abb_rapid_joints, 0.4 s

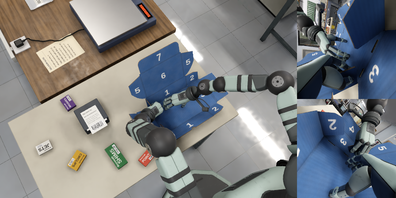R joints 100 19 45 84 2 -15 -85, 533 3 21, 5 15 -99, 28 95 16, 72, tips 14 -3 104, 18 82 105, 3 82 105, -10 82 102. L joints 118 -1 -8 93 -43 3 -85, 556 109 39, 42 3 -91, -9 100 -2, 0, tips 10 -31 104, 21 -41 104, 2 -41 104, -11 -42 101. Torso joints 745. Base. Camera 212 340 1210, 32 -19 -93, -45 -89 3
T_ROB_R: MoveAbsJ [100.2,19.0,45.1,83.9,1.8,-14.6,-85.4], vmax, fine, tool0;
T_ROB_R: g_MoveTo 72.1;
T_ROB_R: Set_thumb [13.7,-2.8,104.3];
T_ROB_R: Set_index [17.7,81.8,105.5];
T_ROB_R: Set_middle [3.4,81.9,105.2];
T_ROB_R: Set_ring [-10.4,82.0,102.2];
T_ROB_L: MoveAbsJ [117.9,-0.7,-8.1,92.6,-43.5,2.6,-84.9], vmax, fine, tool0;
T_ROB_L: g_MoveTo 0.0;
T_ROB_L: Set_thumb [10.2,-31.2,103.5];
T_ROB_L: Set_index [21.1,-40.5,103.7];
T_ROB_L: Set_middle [1.9,-41.0,103.6];
T_ROB_L: Set_ring [-10.6,-42.1,101.5];
Set_torso [744.7];
Set_base [0.0,0.0,0.0];

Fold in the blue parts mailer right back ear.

T_ROB_R: MoveAbsJ [96.7,19.6,45.0,82.0,-1.1,-14.8,-87.3], vmax, fine, tool0;
T_ROB_R: g_MoveTo 57.1;
T_ROB_R: Set_thumb [10.8,9.2,105.3];
T_ROB_R: Set_index [17.6,82.3,105.6];
T_ROB_R: Set_middle [3.4,82.2,104.7];
T_ROB_R: Set_ring [-10.5,81.6,102.2];
T_ROB_L: MoveAbsJ [115.0,-0.6,-8.0,91.9,-43.2,3.5,-85.8], vmax, fine, tool0;
T_ROB_L: Set_thumb [16.0,-56.1,91.6];
T_ROB_L: Set_index [16.8,-31.4,99.0];
T_ROB_L: Set_middle [3.6,-35.2,100.9];
T_ROB_L: Set_ring [-9.8,-39.5,100.5];
Set_torso [742.8];
Set_base [-0.1,0.0,0.0];
